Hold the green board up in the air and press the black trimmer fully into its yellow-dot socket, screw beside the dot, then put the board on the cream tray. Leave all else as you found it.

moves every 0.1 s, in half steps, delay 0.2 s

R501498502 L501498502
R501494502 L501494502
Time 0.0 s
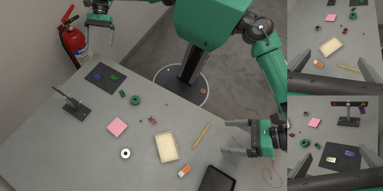C563 R444635392487565425402503519110e443641516 L570634282425563519547531583110e669657315

R501480502e499484496 L501480502e497482499
R503464501e499468498 L503464501e497466499
R503452503e498460494 L503450503e495456497
R501450504e497462492 L503450503e495458497
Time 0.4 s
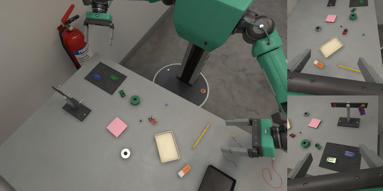C563 R444632392487566426402503519110e443640516 L569631282425563519547531583110e668656315

R501454502e497462492 L501454502e495458497
R500458500e499464496 L500460500e496460499
R501456502e499460496 L501456502e496458499
R501458502e500458500 L501458504e498460501
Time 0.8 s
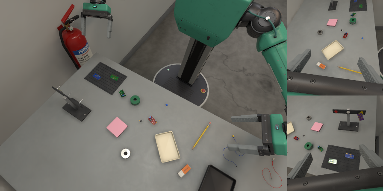C563 R444622392487566426402503519110e443631515 L570621282425563519547531583110e668646315

R501470504e501462504 L503470503e501466504
L503488501e501484502
R503498501
hold
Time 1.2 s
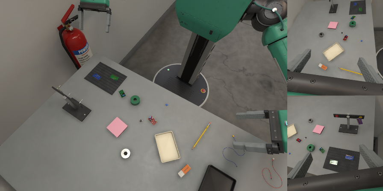C563 R444615393487566426402503519110e443622516 L570614282425563519547531583110e668638315

hold
hold
R511512490503494501460 L491506511503502501460
R520530472505488503460 L478516522504504501460
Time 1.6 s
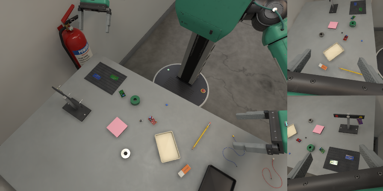C563 R444615392487566426402503519110e443622516 L570614282425563519547531583110e669637315

R527550455507484502460 L464528531506506500460
R534564444509480501463 L456534538509508501479
R540568442510476503500 L452536544511508501500
R540568442508476504500 L452534546511508501500
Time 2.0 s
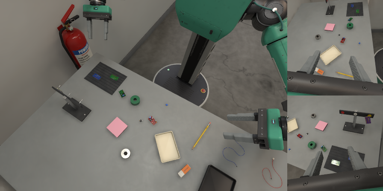C563 R448624385494569428401501510047e442626509 L564619287426562524550528582066e666640315

R538568445507476502500 L454534545511508501500
R536570445507476502500 L454536545511508501500
R536572445507476502500 L453536543511508501500
R537574447507476502500 L453536543511508501500
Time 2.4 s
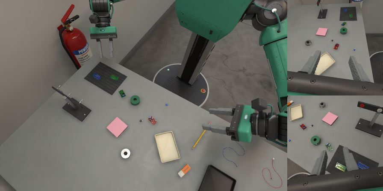C563 R457639372505573432400499492037e442636495 L553627296427560533554521581066e660646316

R536574450504476501500 L453536543511508501500
R533576453504474501500 L453534543509508501500
R530580456504474501500 L453536543509508501500
R529580461504476501500 L453534543511508501500
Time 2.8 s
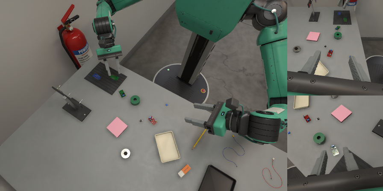C563 R464656360517577438404499473037e444645482 L542636305429556542559515579066e653652317

R522572471503480501500 L460530537510506499500
R515560482502484499500 L468522530506504500500
R508542493500490500500 L480514522504504501500
R504526499 L488508515
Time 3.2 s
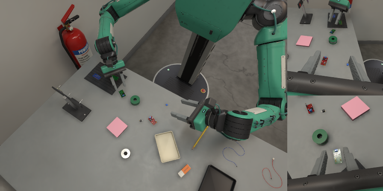C563 R469673352526579444410500457037e447652474 L533643313432553550563509577066e645658319

R503512501 L494504508
hold
hold
hold
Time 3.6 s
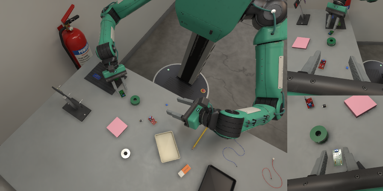C563 R470679351528579445411500454037e449654473 L530645316432552552564508576066e642660320

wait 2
R501496502 L503496501
R501494504
hold
R501498502
hold
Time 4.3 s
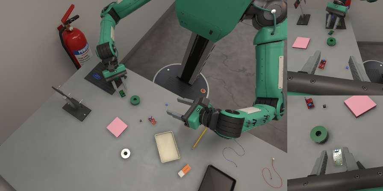C563 R470678352528579445411500455037e449654473 L530645316432552552564508576066e642660320

R501500502
R501514502
R499528503
R499534503501500502500
R499534503
R501526502
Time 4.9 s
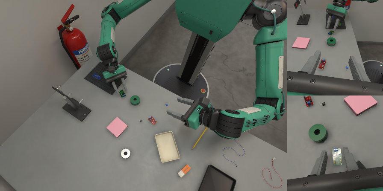C563 R470682352528579445411500455037e450655473 L530645316432552552564508576066e642660320

R500516500
R500506500
R501502502
hold
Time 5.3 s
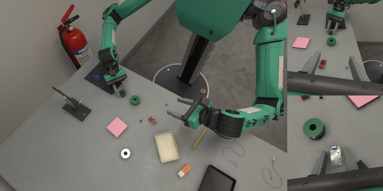C563 R469688352527579445411499454037e451657474 L530645316432552552564508576066e642660320

hold
R501498502500500500463
hold
hold
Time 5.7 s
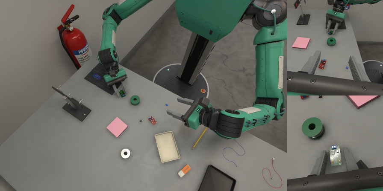C563 R469688352527579445411499455034e451657474 L530645316432552552564508576066e642660320

hold
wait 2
R504474501 L497500505
R511448496500504500500 L494502508
R529426486500514494500 L491506511
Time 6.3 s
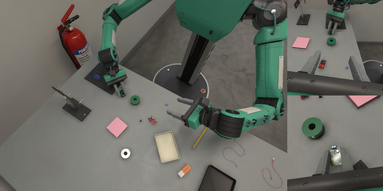C563 R469688352527579445411499454024e451657474 L530645316432552552564508576066e642660320

R550418474500526487500 L489508512
R566424463499530485500 L487510513
R578436457499530485500 L487510513
R586448454499532484500 L487510513
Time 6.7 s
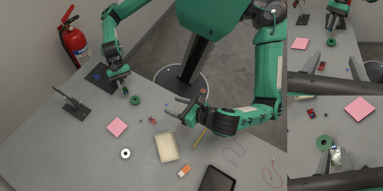C563 R477672347525577442406505467024e450655469 L528647318432552552564508576066e641660321

R587456452499532484500 L487510513
R589462451499532484500 L487510513
R589466451498530482500 L487508513
R579476459497526484500 L489506512
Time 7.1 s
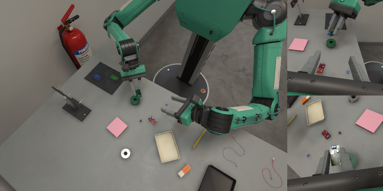C563 R495662337519574436402517490024e454657454 L525649320432552552564508576066e639662322

R565484467498520488500 L491506510
R545488478497514491500 L494504508
R527492487498510494500 L496502506
R513496496
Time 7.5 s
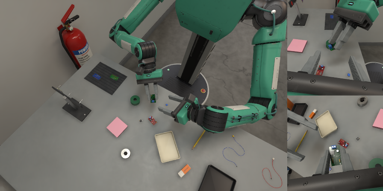C563 R511657328516571432404527506024e464661439 L522651322432552552564508576066e637663322

R504496501
R501498504499500498500
R499498504
L499500504
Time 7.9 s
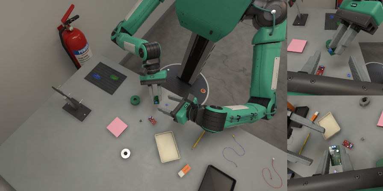C563 R514656326515571431405529509024e467662436 L522652322432552552564508576066e637663323

L492510513
L481520523502498499500
L474524528503498501500
L471522527501498502500
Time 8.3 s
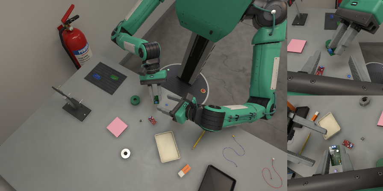C563 R514657327515571431405530509024e466662436 L521653324432552552564508576066e637664323

R501498502 L477516520
L486510515
hold
hold
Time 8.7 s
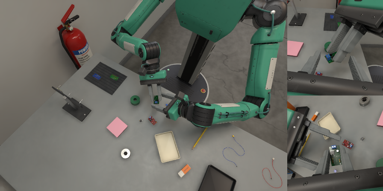C563 R513657327515571431405530509024e467662436 L515658328431551551563508577066e634667325

hold
L499498503500498500489
L499500503500498500460
L499500503500500500460
L500498500500500500490
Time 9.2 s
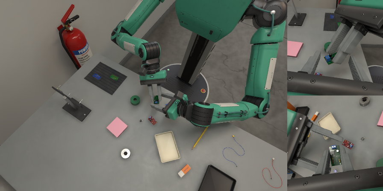C563 R514656327515571431405530509024e467662436 L515658329431551551563508577065e633668326

L501498502500500500490
L501498502500500500490
hold
hold
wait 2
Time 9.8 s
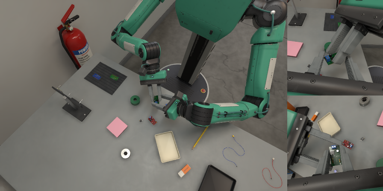C563 R514657327515571431405530510024e467662436 L515658329431551551563508577049e633668326

R501498502500500500510
hold
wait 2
R498488511
R494472527
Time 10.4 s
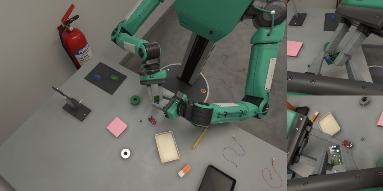C563 R514657326515571431405530510034e467662436 L514658329431551551563508577049e633668326

R485462537509508497500 L506494498
R470460537528520488500 L515488493
R461484511543532483500 L526480483495504510500
R462526469549538483500 L534472476486510528500
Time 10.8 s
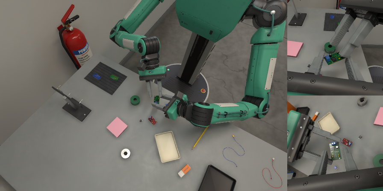C563 R512652331514572432406530513034e464660437 L515658328431551551563508577049e633668326

R467560441552542486483 L541472471477512544500
R473574438551544489500e553478419 L545480472470514555500
R475580445549546494500e555476424 L538494481469512553500
R478586455546548499500e543458428 L520512497473508545500
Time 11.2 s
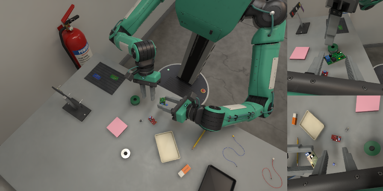C563 R504656326509590457418531548024e468652424 L522653323425543550564527572049e640669327

R480582467541546503500e541458435 L504520507480504534500
R485572480535538505500 L499516509486502522500
R492556490525526504500 L498508507491502511500
R497540497510514503500 L499502504
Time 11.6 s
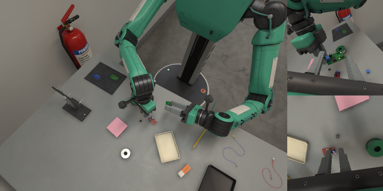C563 R499674316502599489441510580017e478645409 L527655321416526548553560559049e647677336

R498522501
hold
hold
hold
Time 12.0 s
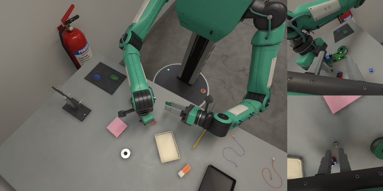C563 R498684314500600500451500587017e483645405 L527656321416523548550565557049e647678338

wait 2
R499498504 L497498505
hold
R499498504
hold
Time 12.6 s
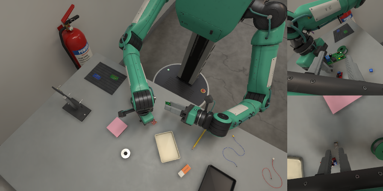C563 R498684314500600500451500587017e483645405 L527656321416524548551565557049e647678338

hold
R485502499
R475506494502500499500
R477516495
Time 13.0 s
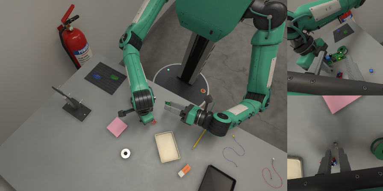C563 R498684314500600500451500587017e483645405 L527656321416524548551565557049e646678338

R487524498
R494522502
R499512503
R501504502
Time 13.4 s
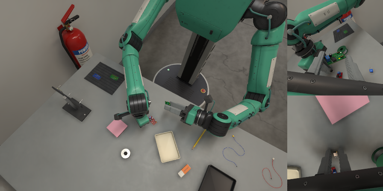C563 R493689313500600501451499587017e483644404 L527656321416524548551565557049e646678338

hold
L499498503
hold
R501500504500500500483
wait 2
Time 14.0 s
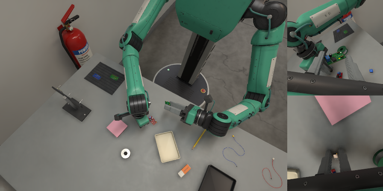C563 R493690313500600501451499587017e483645405 L526656322416524548551565557049e646678338

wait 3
R499492504 L497498505
R499482504499498498500 L494498506
R500468506498488494500 L490498508
R503462509496474489500 L491498510
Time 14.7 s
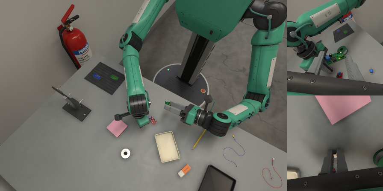C563 R493689313500600501451499587009e483645405 L526656322416524548551565557049e646679338

R506460513491454480500 L489500510
R511458513486434471500 L489500510
R510460516481426468500e479502518 L489500510
R512460517475426468500e481508519 L491500510
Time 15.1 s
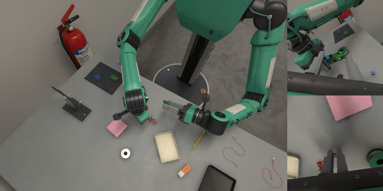C563 R494682314509600498435507576009e480643407 L524656323416523548550565557049e645679339

R513462519471428470500e481510523 L490500508
R513460521464428470500e481510523 L488498508
R512462523461430471500e485516524 L489498510
R512464523457432472500 L489498510
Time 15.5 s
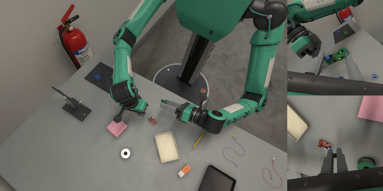C563 R497674317533594493410534528009e474645411 L522657324416524548551565557049e643679339

R515464525453434474500 L489498510
R515464526449438475500 L488500508
R513464527443442475500 L490500508
R515464526441444476500 L490500508
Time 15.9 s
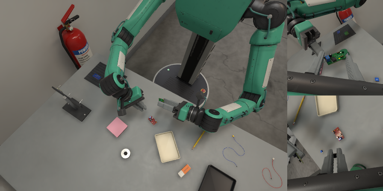C563 R500666322557582488420551468009e471648417 L519657326416524548551565557049e641680339

R516464528437448477500 L491500510
R516466528433452478500e513538521 L491498510
R518468530432456479500 L490498508
R520468529430460479500 L492500507
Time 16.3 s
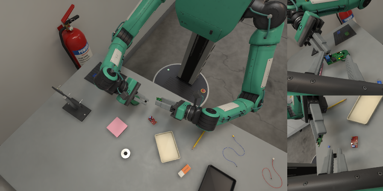C563 R503659327575564484452536420009e470655423 L517657327416524548551565557049e639680339

R522470528425464479500 L494500506
R524472528425468479500 L494500506
R529480524431476483500 L494498506
R530488519442484486500 L496498506
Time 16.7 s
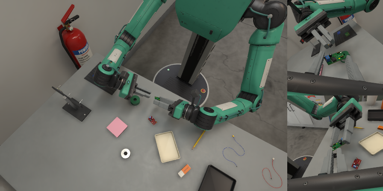C563 R507652333589541481482492402009e474664429 L515657328416524548551565557049e638680339

R527496510467490490500 L497498505
R522502503489496498500
R515506499 L499498503
R508504499
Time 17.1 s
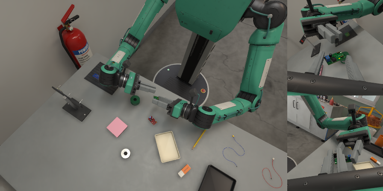C563 R513650336595524480492455411009e480672432 L514658329416524548551565556049e637680339

L499498503
hold
hold
hold
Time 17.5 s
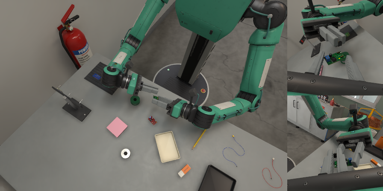C563 R515651336595524480493454411009e481672431 L513658329416524548551565557049e637680339

hold
hold
L503498501
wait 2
R501500504
hold
R504500501
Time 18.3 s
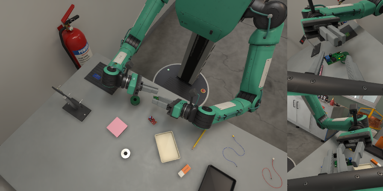C563 R515651336595524480493454411009e481672431 L514658329416524548551565557049e637680339

R509502497
R513506494500502500500e514504491
R513508494
R511506494
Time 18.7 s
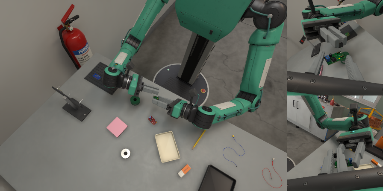C563 R516652335595524480493454411009e482672431 L514658329416524548551565557049e637680339

R505506496
R502504499501502502500
hold
R501498502500500500500
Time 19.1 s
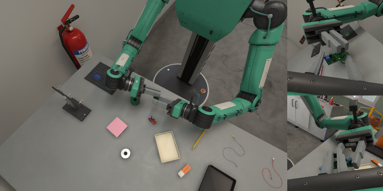C563 R518653334595524479492454411009e484673430 L514658329416524548551565557049e637680339

hold
hold
hold
hold
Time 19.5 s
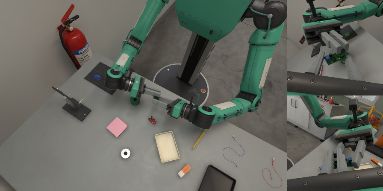C563 R518653333595524479492455411009e484673430 L514658329416524548551565557049e637680339

hold
R499498503
R499500503
hold
R501500502
R501500502
R498502501
R498502501
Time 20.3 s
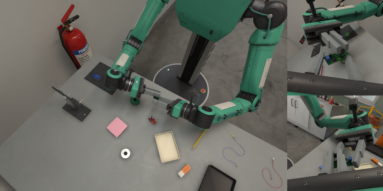C563 R518654333595524479492455411009e484673430 L514658329416524548551565557049e637680339

R498502501
hold
hold
R501500502
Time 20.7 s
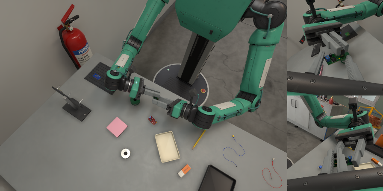C563 R518654333595524479492455411009e484673430 L514658329416524548551565557049e637680339

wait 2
R498502501
R497506499
R497508499
R497508499
R497508499 L501494504501500502500
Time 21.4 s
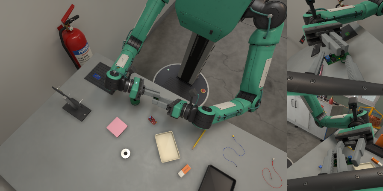C563 R517655333595524479492454411009e484673430 L514658329416524548551565556049e637680339

R497508499
R497506499
hold
R499500503
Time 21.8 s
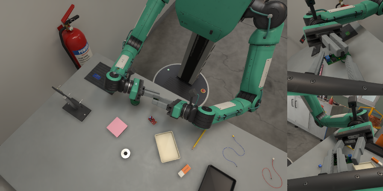C563 R517656332595524479492454411009e484673430 L514658329415524547550566556049e637681339

R499496504
R501496504
R501496504
R501496504
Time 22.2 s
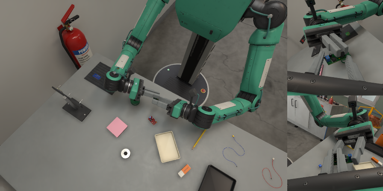C563 R517656332595524479492455411009e484673430 L513658329415524548550566556049e637681340

hold
hold
R501498502500500500510
R501498502500500500507
